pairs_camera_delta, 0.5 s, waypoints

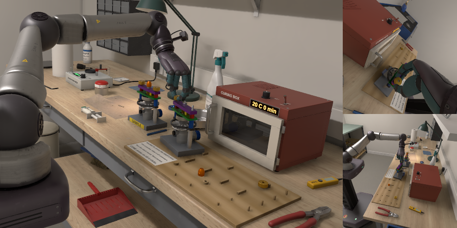R 20 -58 1127, -6 95 32, 64 28 -72, 17, tips 15 31 124, 24 63 125, 6 63 125, -10 43 56, -22 42 51. Base. Camera 456, 7 -95 -31

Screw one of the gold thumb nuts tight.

position x=+1 y=+1 z=+0 rotation rx=-1.7 ry=+16.8 rz=+5.8 grip=-14 thumb thumb_x=+1 thumb_y=+1 thumb_z=+0 index index_x=+0 index_y=+0 index_z=+0 ring ring_x=+0 ring_y=+0 ring_z=+0 little little_x=+1 little_y=+0 little_z=+1 | base forward=+0 left=+0 turn_left=+0.0
